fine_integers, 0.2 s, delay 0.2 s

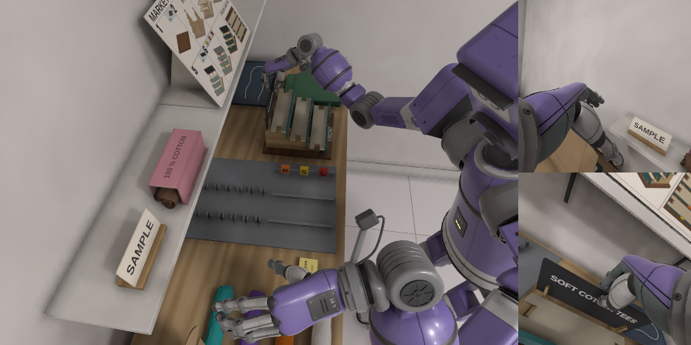R 443 -648 223, 13 -2 -99, 95 -29 13, 3, tips 15 36 125, 24 54 126, 7 55 125, -10 43 56. L 551 206 518, 70 -46 -55, -68 -66 -31, 96, tips 15 12 123, 21 -106 124, 4 -106 125, -13 -107 122. Base. Camera 525 405 1026, -1 -63 -77, -100 7 -5
44255,-64764,22325,24484,18064,1490,320,1467,3628,12493,2442,5392,12626,671,5505,12516,-984,4303,5572,55104,20627,51761,23797,-12456,14395,9600,1503,1196,12310,2111,-10564,12424,398,-10618,12530,-1256,-10691,12154,0,0,0

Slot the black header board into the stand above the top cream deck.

44268,-64774,22901,24482,18062,1493,1186,1457,3085,12492,2438,6152,12621,667,6191,12505,-983,4257,5773,55108,20615,51785,23796,-12457,14399,9600,1501,1195,12310,2111,-10563,12425,398,-10616,12531,-1257,-10692,12153,-6,-13,0
